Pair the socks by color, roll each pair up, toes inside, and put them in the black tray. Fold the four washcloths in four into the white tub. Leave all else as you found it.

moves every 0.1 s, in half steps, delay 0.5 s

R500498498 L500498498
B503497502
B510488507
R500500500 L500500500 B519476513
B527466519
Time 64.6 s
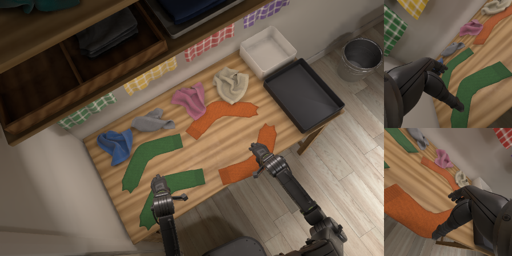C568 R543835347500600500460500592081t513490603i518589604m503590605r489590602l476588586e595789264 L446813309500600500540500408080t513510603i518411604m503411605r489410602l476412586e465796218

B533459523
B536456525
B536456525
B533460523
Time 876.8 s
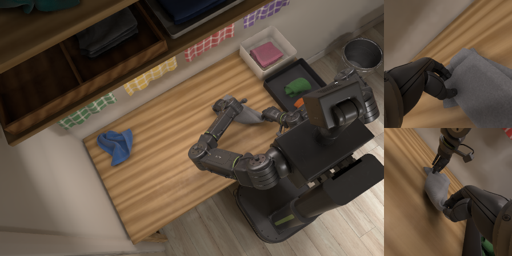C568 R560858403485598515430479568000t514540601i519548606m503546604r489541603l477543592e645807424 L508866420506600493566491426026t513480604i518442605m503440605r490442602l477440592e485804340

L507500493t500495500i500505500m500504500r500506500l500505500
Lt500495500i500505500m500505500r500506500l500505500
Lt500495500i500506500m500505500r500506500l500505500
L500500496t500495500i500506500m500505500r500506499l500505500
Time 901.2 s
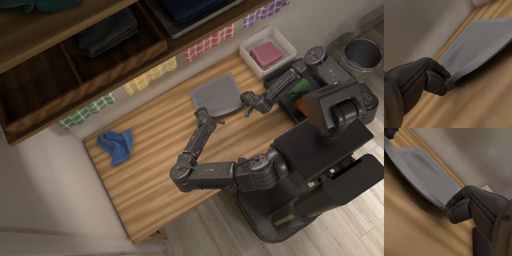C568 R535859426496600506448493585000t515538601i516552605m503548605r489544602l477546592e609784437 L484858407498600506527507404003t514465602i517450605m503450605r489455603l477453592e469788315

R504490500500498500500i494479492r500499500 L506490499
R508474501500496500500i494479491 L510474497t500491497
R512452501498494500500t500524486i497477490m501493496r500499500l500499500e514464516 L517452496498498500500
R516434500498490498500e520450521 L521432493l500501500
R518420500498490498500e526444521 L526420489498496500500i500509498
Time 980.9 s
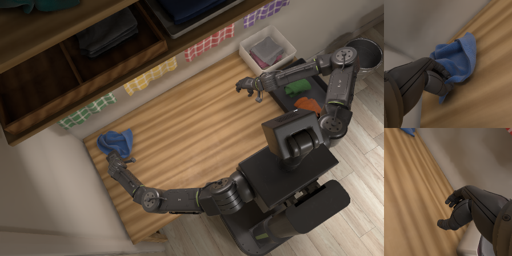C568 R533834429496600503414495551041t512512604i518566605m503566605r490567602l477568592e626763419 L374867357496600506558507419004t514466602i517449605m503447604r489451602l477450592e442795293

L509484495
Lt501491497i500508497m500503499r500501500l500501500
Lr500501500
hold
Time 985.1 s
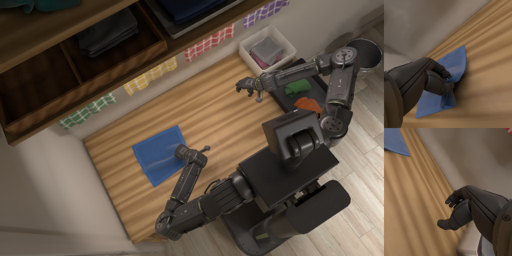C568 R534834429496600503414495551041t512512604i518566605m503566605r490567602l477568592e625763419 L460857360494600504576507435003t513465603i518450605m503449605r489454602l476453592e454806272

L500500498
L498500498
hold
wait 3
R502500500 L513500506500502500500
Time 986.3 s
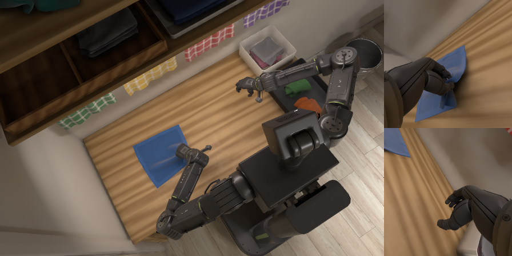C568 R534834429496600503414495551041t512512604i518566605m503566605r490567602l477568592e625763419 L461857361494600504576507435003t513465603i518450605m503449605r489454602l476453592e454807272

R505498511500506498500 L560500534500516500500e603576513
R505498511 L560500534500514500500e592560520
R503500510498504500500 L560500536502514500500e575544527
R503500510498504500500 L560498538502516500500e563534532
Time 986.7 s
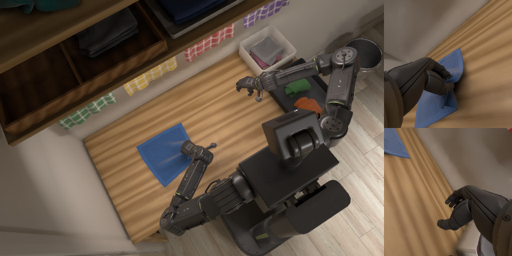C568 R534835430496600503415495553041t512512604i518566605m503566605r490567602l477568592e625763419 L468857365495600505572507431003t513465603i518450605m503449604r489454602l476453592e457811276

R503500510500506500500 L560498538502516500500e550526534
R503500510 L560498536500516500500e544520538
R503500508500504498500 L558498533500514500500
R503500508500504498500 L553500529500512500500
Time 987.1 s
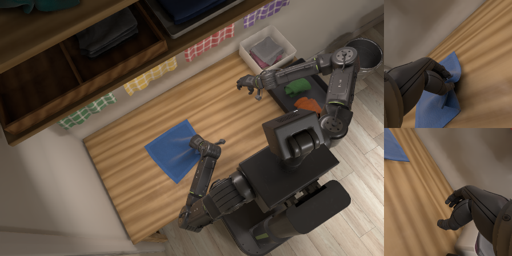C568 R535835432497600503417496555041t512512604i518566605m503566605r490567602l477568592e625763419 L479857372495600505565507424003t514465603i518450605m503449604r489454602l476453592e472823279

R501500506 L541500523502510500500e527510526
R501498504500502500500 L530498518502508498500e526510517
L519498510e519506510
L508498503e509502505
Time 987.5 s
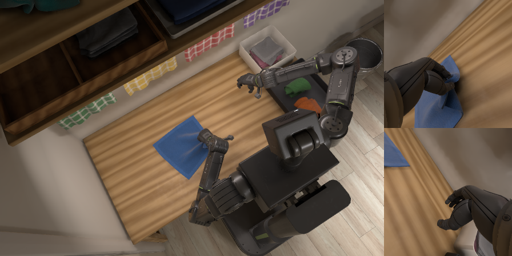C568 R535835434497600502418496557041t512512604i518566605m503566605r490567602l477568592e625763419 L489857379496600505558507419003t514465603i518449605m503449604r489454602l476453592e482828285

hold
hold
hold
hold
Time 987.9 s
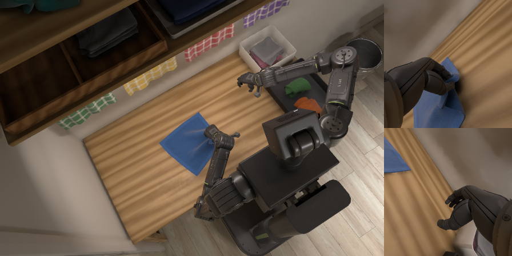C568 R535835436497600502419497559041t512512604i518566605m503566605r490567602l477568592e625763419 L496857384496600506553507415003t514465603i518449605m503449604r489454602l476453592e487830290

R498498498
L499500496
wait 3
L500498498 B500499500
B500492500
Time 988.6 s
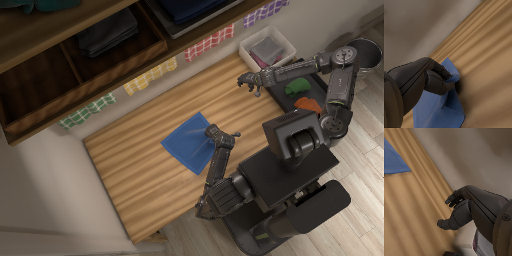C568 R535835436497600502419497559041t512512604i518566605m503566605r490567602l477568592e625762419 L497857384496600506553507415003t514465603i518449605m503449604r489454602l476453592e488831290

B500479500
R504500500 B501465500
B501455501
L509498505498500502500 B501449501
B501449500
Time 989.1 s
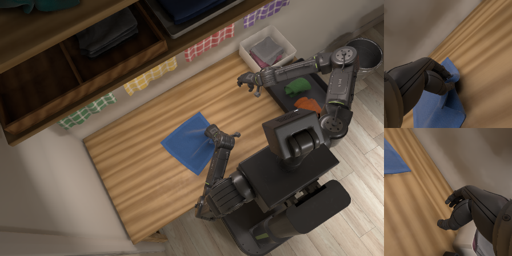C568 R535835436497600502419497559041t512512604i518566605m503566605r490567602l477568592e625762419 L496857384496600506553507415003t514465603i518449605m503449604r489454602l476453592e488831290

B501454500
B501464500
B500477500
hold
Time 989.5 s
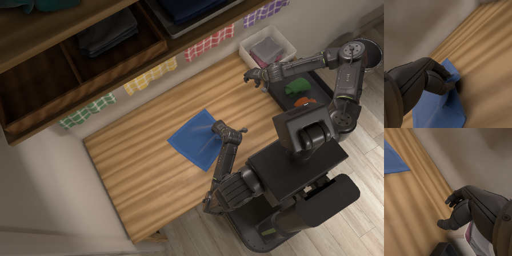C568 R546835443498600502419497559041t512512604i518566605m503566605r490567602l477568592e636762426 L507857391497600506553507415003t514465603i518449605m503449604r489454602l476453592e500831297

hold
hold
hold
hold
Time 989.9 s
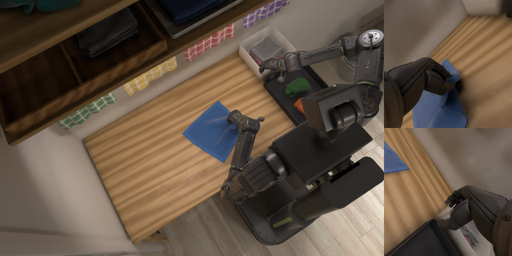C568 R564835455497600502419496559041t512512604i518566605m503566605r490567602l477568592e653762438 L525857403496600505553507415003t514465603i518449605m503449604r489454602l476453592e516831308

hold
hold
R499498496
hold
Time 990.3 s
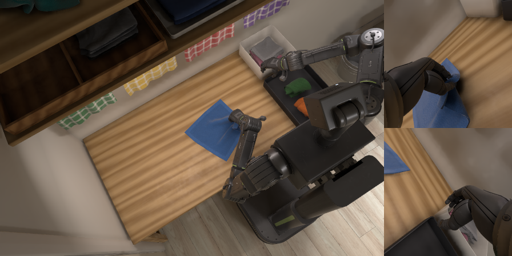C568 R564835455498600502419497559041t512512604i518566605m503566605r490567602l477568592e654762439 L526857403497600506553507415003t514465603i518449605m503449604r489454602l476453592e518831309

hold
hold
hold
L502500498t500493497
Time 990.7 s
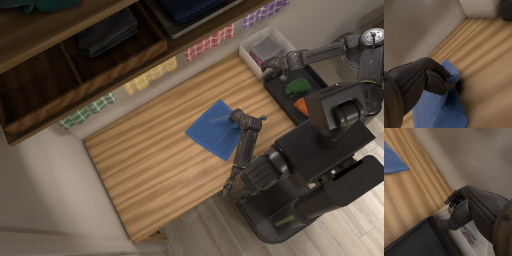C568 R565835455497600502419497559041t512512604i518566605m503566605r490567602l477568592e655762438 L527857403496600505553507415003t514465603i518449605m503449604r489454602l476453592e518831310

L502502498t499500500i500503499m501500500r500496500l500496500e516504498
L502504500t499509502i500497500m500496501r500491500l500491500e525506497
L504506500m500497501r500493500l501494500e529506498
L504506500t499515501i500491500m500492500r500492500l501492500e527506497
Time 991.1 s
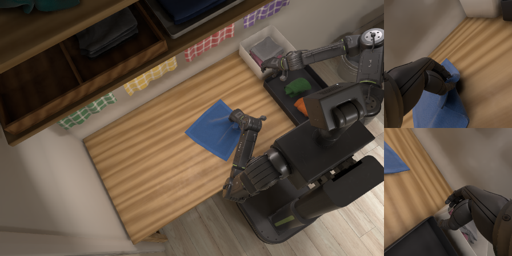C568 R565835455497600502419497559041t512512604i518566605m503566605r490567602l477568592e655762439 L526857403496600506553507415003t514465603i518449605m503449604r489454602l476453592e518831309

L504506500t499505500i500498500m500499500r500498500l500498500e525506497
L504504500t500506500i500495500m500495500r500494500l500493500e518504498
L502504498t500502500i500499500m500498500r500497500l500496500
L502504498t500507500i500493500m500493500r500492500l500492499
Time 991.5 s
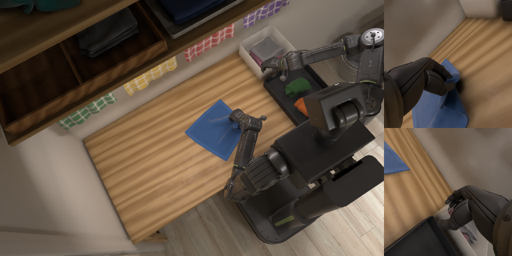C568 R565835455497600502419497559041t512512604i518566605m503566605r490567602l477568592e655762439 L527857403496600506553507415004t514466603i518449605m503449605r489452602l476451592e520831309

L504504499t500509500i500492500m500492500r500491500l500492499
Lt500507500i500493500r500493500l500493500
hold
L500500500
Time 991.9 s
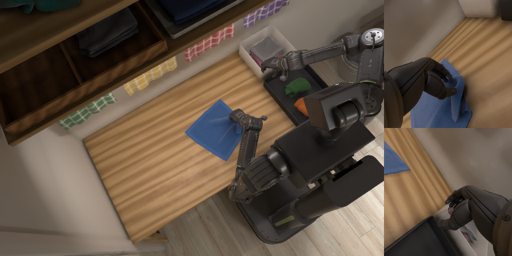C568 R565835455497600502419497559041t512512604i518566605m503566605r490567602l477568592e655762439 L527858404496600506553507415022t512478604i518443605m503443605r489444602l477442592e525832309

L498498500
L494484499500498500500
L488468501500496500500e511502511
L473452503500494498500e557508513
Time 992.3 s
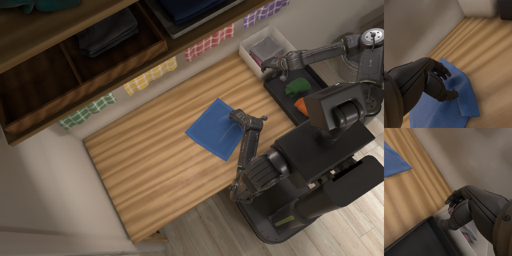C568 R565835455497600502419497559041t512512604i518566605m503566605r490567602l477568592e655762439 L528859404496600506553507415039t512487605i518435605m503435605r489434602l477432592e526832309

R497498496 L456444501498494498500e602510519
R481500492500502500500 L438452494496492498500e612504524
R461504487500504500500 L427462489496490500500e595498532
R436510480500506498500 L419476486498490500500e566494534
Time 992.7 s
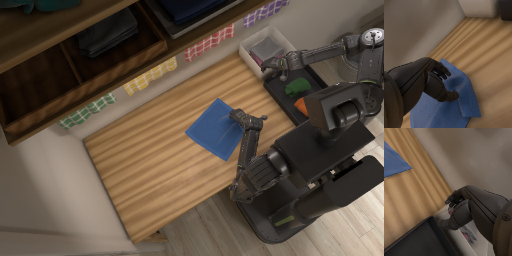C568 R565835455497600502419497559041t512512604i518566605m503566605r490567602l477568592e655762439 L528858404496600506553507416041t512488605i518434605m503434605r489433602l477431592e526832309

R415516473498508498500 L413484485498490500500e544494536
R403520468498508498500 L411492485498492500500e522496535
R401520466500508500500 L413496485498492500500e506496535
R404524464500508500500 L415502483498492500500e488498529
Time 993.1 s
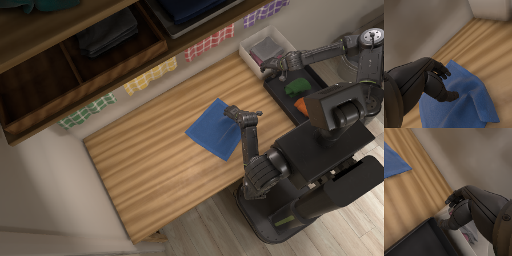C568 R564835455497600502419497559041t512512604i518566605m503566605r490567602l477568592e654763439 L521850405498600505556505417041t512488605i518434605m503434605r489433602l477431592e538833312

R406524464500510500500 L415506483498490500500
R406530464498510498500 L415510483498490500500e449502508
R406532464498510498500 L415512483498490500500e424504493
R408534464500508500500 L415516483498490500500e406502478
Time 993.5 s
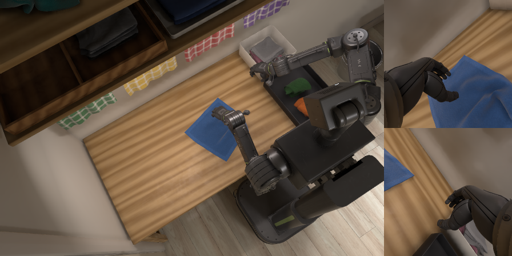C568 R551838451499600501422498562041t512512604i518566605m503566605r490567602l477568592e640766442 L507847402499600503561503421041t512488605i518434605m503434605r489433602l477431592e547833318

R410536465500508500500 L418522482498492500500e399496471
R412538463500508500500 L420524482498492500500e397490467
R414540463500510500500 L424528482498492498500e405486468
R422540466500508500500 L427528485498492498500e426486479
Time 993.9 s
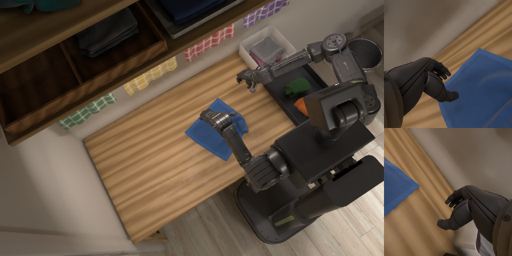C568 R533843444500600500426500567041t512512604i518566605m503566605r490567602l477568592e622771442 L490848399500600501565501424041t512488605i518434605m503434605r489433602l477431592e543833322

R429540469500508500500 L435528486498492500500e453488490
R445532475500506500500 L451524488498492500500
R460524481 L465518492
R479514489 L481510494
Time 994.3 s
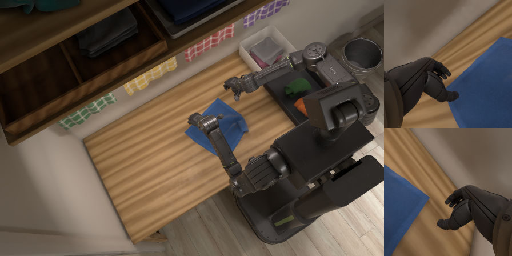C568 R517850438501600499429501571041t512512604i518566605m503566605r490567602l477568592e605778437 L476852396500600500569500428041t512488605i518434605m503434605r489433602l477431592e527832317

R493506495500502502500
L500500498
hold
hold
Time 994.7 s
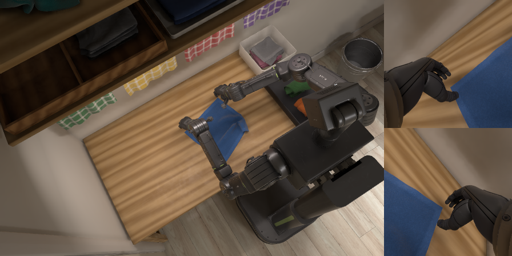C568 R504857433502600499433502574041t512512604i518566605m503566605r490567602l477568592e591783428 L465857394501600499572498431041t512488605i518434605m503434605r489433602l477431592e517830314

hold
L504498500
R504498502 L506498503
R506498503
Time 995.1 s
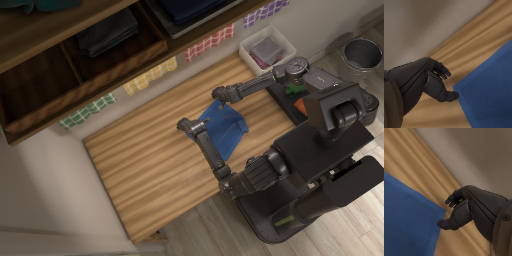C568 R502858432501600498434502575041t512512604i518566605m503566605r490567602l477568592e588785425 L463858393501600499573498431041t512488605i518434605m503434605r489433602l477431592e516830314

hold
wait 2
R500502504500498500500 L502504498
R495508507500496500500 L502510498
R493516511500494500500 L502518498
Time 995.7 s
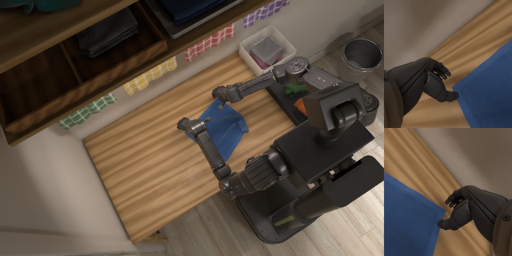C568 R503858432501600499434502575041t512512604i518566605m503566605r490567602l477568592e588785425 L463858394501600499573498431041t512488605i518434605m503434605r489433602l477431592e516830314

R493522511500492500500 L502526498
R495528509500492500500 L502530498
R495532507500490500500 L500530500
R497530506502492500500 L500528500
R500528504502492500500 L500524498
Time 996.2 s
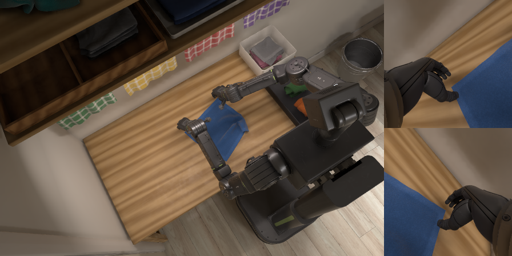C568 R502858433501600499433502574041t512512604i518566605m503566605r490567602l477568592e588785425 L463859394501600499573498431041t512488605i518434605m503434605r489433602l477431592e516830314

R502522500 L502520498
R502516498500496502500 L502514498
R502508498
hold
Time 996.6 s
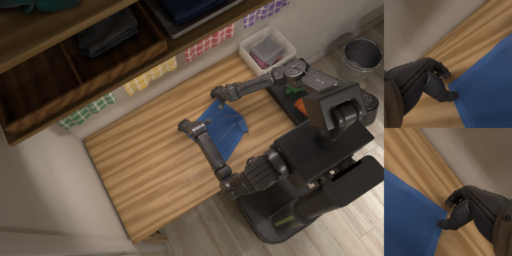C568 R501863434502600498430502571041t512512604i518566605m503566605r490567602l477568592e586788423 L463863394501600498573498431041t512488605i518434605m503434605r489433602l477431592e517830314

hold
hold
Rt500506500i500495500m500495500r500495500l500495500 Lt500494500i500505500m500505500r500505500l500504500
hold
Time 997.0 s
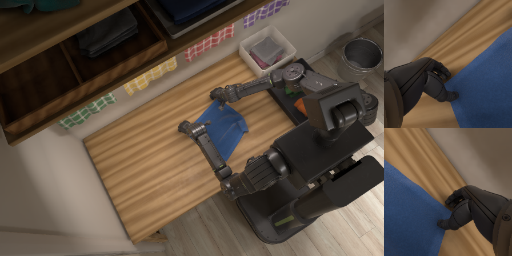C568 R500868435502600499427502568041t512512604i518566605m503566605r490567602l477568592e585790421 L463868394501600498573498431041t512488605i518434605m503434605r489433602l477431592e517830313

Ri500495500m500495500r500495500l500496500 Lt500498500i500501500m501500500r500506500l500504500
Rt501509499i500496500m500499500r500495500l500495500 Lt501493499i500503500m500501500r500506500l500507500
Rt502521495i500490498m500496499r500495500l500495500 Lt501488498i500506499m500503499
Rt503527491i499486496m500493498r500495500l500495500 Lt501484497i500508499m500505499
Rt503527489i499485495m500491498r500496500l500496500 Lt501487497i500507498m500505499r500502500l500503500
